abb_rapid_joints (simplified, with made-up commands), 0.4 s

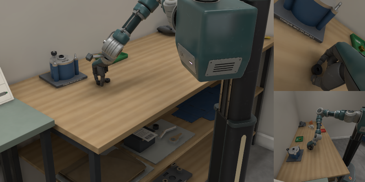R joints 71 100 -116 115 26 -59 120, 290 -536 15, 0 -1 -100, 32 -95 0, 15, tips 16 26 124, 15 67 125, 6 45 63, -10 43 56, -22 42 51. Torso joints 743. Base. Camera 514 959 731, -23 -86 -45, -97 26 1
MoveAbsJ [70.9,100.2,-116.4,114.7,26.0,-59.3,119.8], v10, fine, tool0;
g_MoveTo 15.5;
Set_thumb [15.7,25.7,124.2];
Set_index [15.1,67.4,125.2];
Set_middle [6.3,44.8,63.1];
Set_ring [-9.9,43.0,55.8];
Set_little [-21.9,41.8,50.5];
Set_torso [743.5];
Set_base [0.0,0.0,0.0];

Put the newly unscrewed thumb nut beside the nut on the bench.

MoveAbsJ [70.9,100.2,-116.4,114.6,26.1,-59.3,119.8], v10, fine, tool0;
g_MoveTo 38.1;
Set_thumb [15.2,11.2,124.2];
Set_index [15.2,82.6,125.2];
Set_middle [6.3,44.2,72.3];
Set_ring [-9.9,40.9,61.4];
Set_little [-21.7,39.5,56.9];
